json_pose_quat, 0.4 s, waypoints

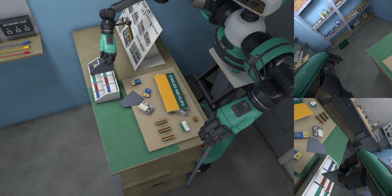R 634 -153 1052, 25 0 -97, 5 100 2, 0, tips 15 38 124, 23 51 125, 6 52 124, -10 43 56, -22 41 51. L 432 444 1311, 0 0 -100, -100 0 0, 96, tips 15 12 123, 21 -106 124, 4 -106 125, -13 -107 122, -28 -104 102. Base. Camera 756 674 1926, -21 -53 -82, -94 34 3
{"right": {"position": [0.634, -0.153, 1.052], "rotation": [0.126, 0.025, 0.992, 0.005], "gripper": 0.000, "thumb": [0.015, 0.038, 0.124], "index": [0.023, 0.051, 0.125], "middle": [0.006, 0.052, 0.124], "ring": [-0.010, 0.043, 0.056], "little": [-0.022, 0.041, 0.051]}, "left": {"position": [0.432, 0.444, 1.311], "rotation": [0.001, -0.708, 0.706, -0.001], "gripper": 0.096, "thumb": [0.015, 0.012, 0.123], "index": [0.021, -0.106, 0.124], "middle": [0.004, -0.106, 0.125], "ring": [-0.013, -0.107, 0.122], "little": [-0.028, -0.104, 0.102]}, "base": [0.000, 0.000, 0.000]}

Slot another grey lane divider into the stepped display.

{"right": {"position": [0.649, -0.177, 1.021], "rotation": [0.127, 0.028, 0.991, -0.002], "thumb": [0.017, 0.053, 0.118], "index": [0.021, 0.043, 0.122], "middle": [0.006, 0.046, 0.121], "little": [-0.021, 0.041, 0.052]}, "left": {"position": [0.432, 0.445, 1.311]}}
